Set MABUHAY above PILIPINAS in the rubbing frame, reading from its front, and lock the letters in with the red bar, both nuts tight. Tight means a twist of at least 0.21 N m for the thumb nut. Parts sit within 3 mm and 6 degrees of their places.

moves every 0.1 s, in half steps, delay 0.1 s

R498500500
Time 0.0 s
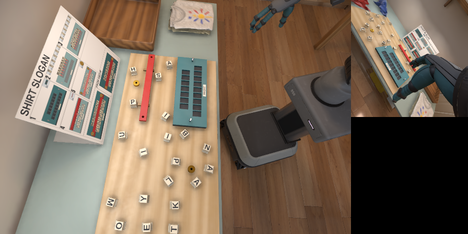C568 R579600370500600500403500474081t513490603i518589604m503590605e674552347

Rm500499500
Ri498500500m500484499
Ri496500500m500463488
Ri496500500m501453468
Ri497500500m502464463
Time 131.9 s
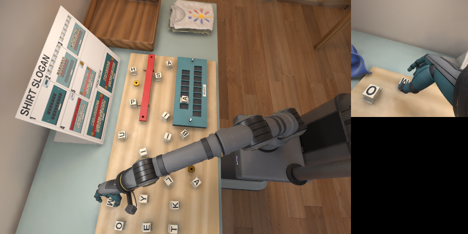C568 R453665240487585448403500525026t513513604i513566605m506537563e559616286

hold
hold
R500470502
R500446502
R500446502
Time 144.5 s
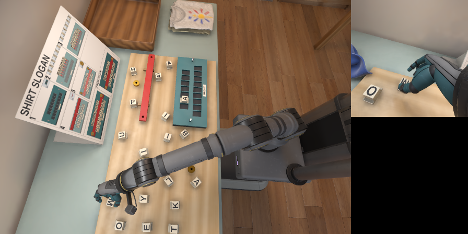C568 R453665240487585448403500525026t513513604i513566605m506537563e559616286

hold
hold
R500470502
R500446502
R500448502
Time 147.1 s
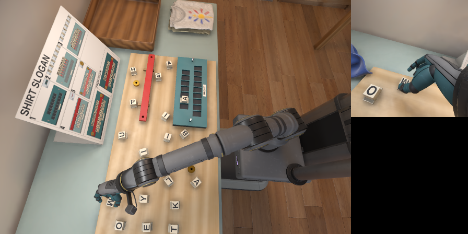C568 R453661240487585448403500525026t513513604i513566605m506537563e560615286

hold
R500492502
hold
hold
hold
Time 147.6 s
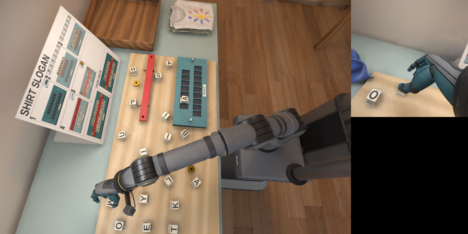C568 R453657240487585448403500525026t513513604i513566605m506537563e560615286

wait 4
R500514502
R500528502
R500538502
R500538502
R500526502
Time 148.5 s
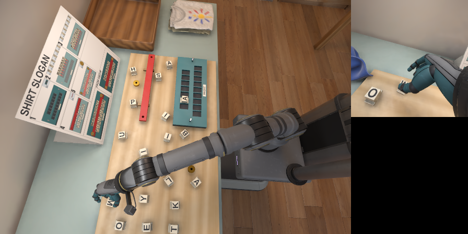C568 R453662240487585448403500525026t513513604i513566605m506537563e559616286

hold
hold
hold
R500470500
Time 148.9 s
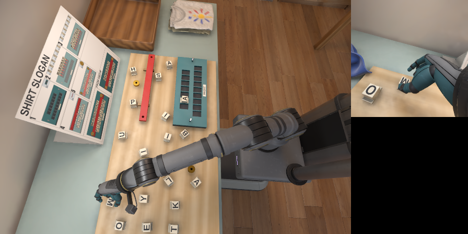C568 R453665240487585448403500525026t513513604i513566605m506537563e559616286

R500444500
R500446502
R500472502
hold
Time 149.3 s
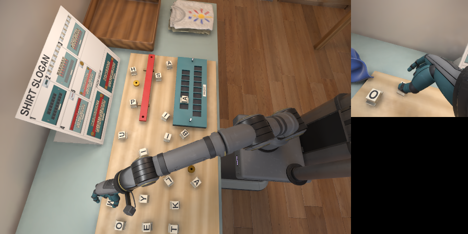C568 R453658240487585448403500525026t513513604i513566605m506537563e560615286

hold
hold
hold
R500498502
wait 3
R500514502
R500528502
R500540502
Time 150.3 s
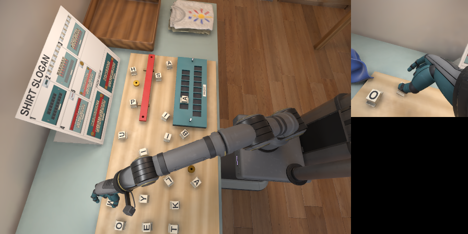C568 R453658240487585448403500525026t513513604i513566605m506537563e560615286

R500538502
R500526502
hold
hold
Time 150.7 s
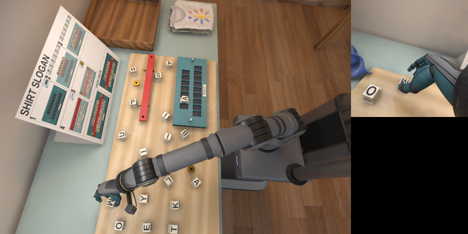C568 R453665240487585448403500525026t513513604i513566605m506537563e559616286

hold
R500470500
R500444500
R502446502
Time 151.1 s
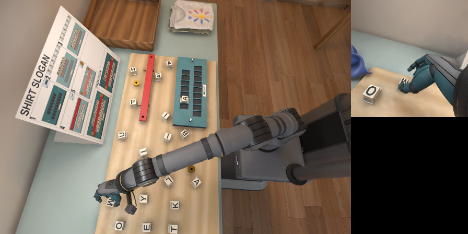C568 R453661240487585448403500525026t513513604i513566605m506537563e559616286

hold
R500492502
hold
hold
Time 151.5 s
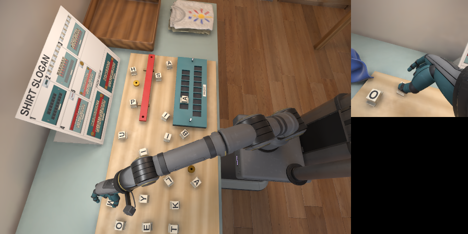C568 R453657240487585448403500525026t513513604i513566605m506537563e560615286

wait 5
R500512502
R500528502
R500540502
R500538502
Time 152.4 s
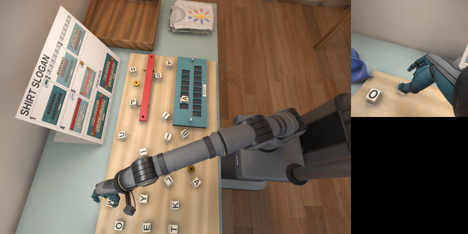C568 R453660240487585448403500525026t513513604i513566605m506537563e559616286

R500524502
hold
hold
R500500500
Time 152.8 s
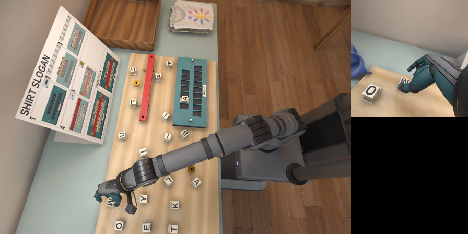C568 R453665240487585448403500525026t513513604i513566605m506537563e559616286

hold
R500494502
R500470502
R500448502
R500452502
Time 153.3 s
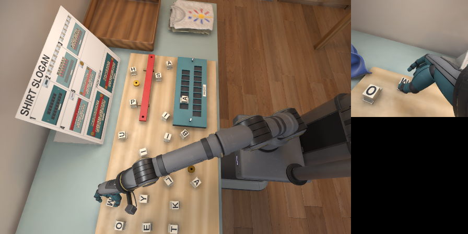C568 R453662240487585448403500525026t513513604i513566605m506537563e559616286

R500472502
hold
hold
hold
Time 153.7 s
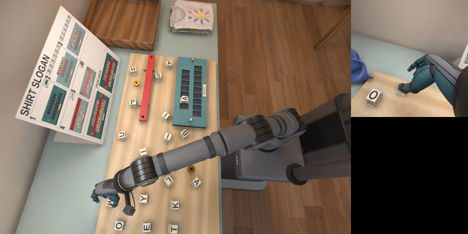C568 R453657240487585448403500525026t513513604i513566605m506537563e560615286

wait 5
R500512502
R500528502
R500538502
R502538502
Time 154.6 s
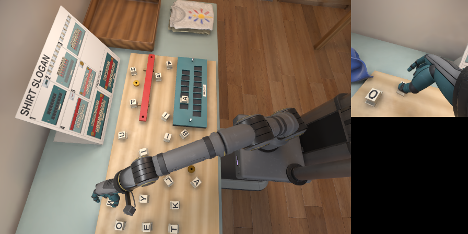C568 R453661240487585448403500525026t513513604i513566605m506537563e559616286

R502524502
R500512500
hold
hold
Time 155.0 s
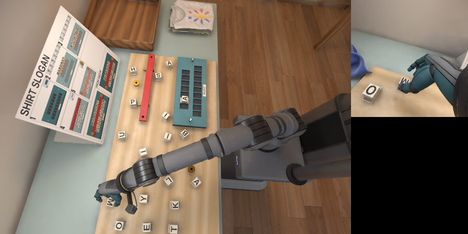C568 R453665240487585448403500525026t513513604i513566605m506537563e559616286

hold
R500470502
R500446502
R502446502
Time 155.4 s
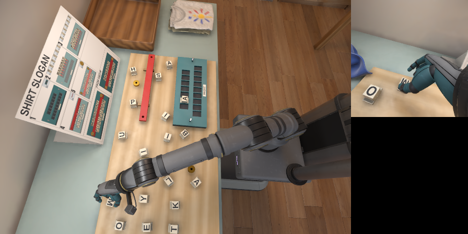C568 R453662240487585448403500525026t513513604i513566605m506537563e559616286

hold
R500492502
hold
hold
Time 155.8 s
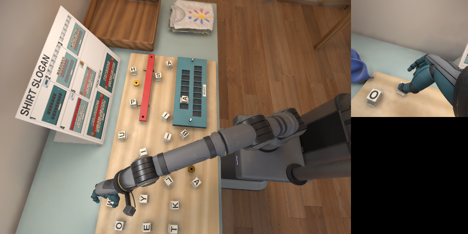C568 R453657240487585448403500525026t513513604i513566605m506537563e560615286

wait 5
R500512502
R500528502
R500538502
R500538502
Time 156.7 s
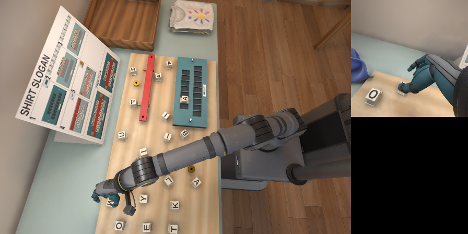C568 R453661240487585448403500525026t513513604i513566605m506537563e559616286

R500524500
R500512500
hold
hold
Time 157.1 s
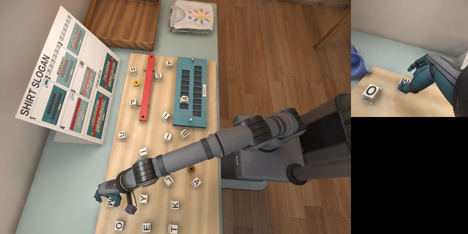C568 R453665240487585448403500525026t513513604i513566605m506537563e559616286

hold
R502470502
R502446502
R500446502
hold
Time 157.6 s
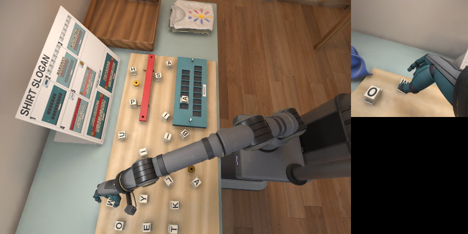C568 R453659240487585448403500525026t513513604i513566605m506537563e560615286

hold
hold
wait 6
R500512502
R500528502
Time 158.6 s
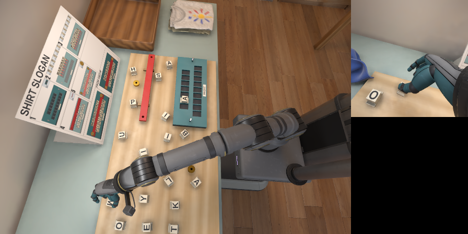C568 R453657240487585448403500525026t513513604i513566605m506537563e560615286

R500538502
R500538502
R500524502
R500512502
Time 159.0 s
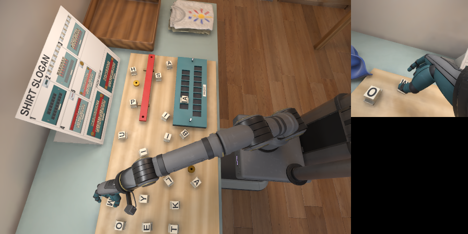C568 R453664240487585448403500525026t513513604i513566605m506537563e559616286

hold
hold
hold
R500470502
R500446502
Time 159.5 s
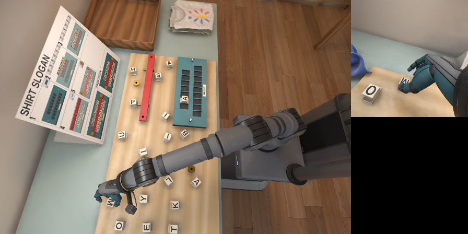C568 R453665240487585448403500525026t513513604i513566605m506537563e559616286

R502446502
hold
hold
hold
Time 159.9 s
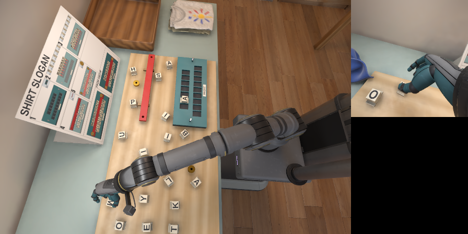C568 R454657240487585448403500525026t513513604i513566605m506537563e560615286

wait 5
R500512502
R500528502
R500538502
R500538502
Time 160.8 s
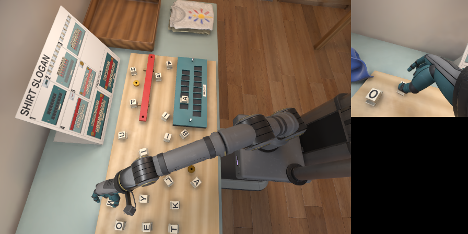C568 R453659240487585448403500525026t513513604i513566605m506537563e560615286

R500524500
R500512500
hold
R500500502
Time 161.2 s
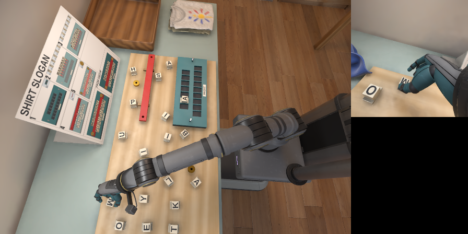C568 R453665240487585448403500525026t513513604i513566605m506537563e559616286

hold
R500494502
R500470502
R500446502
R500450502
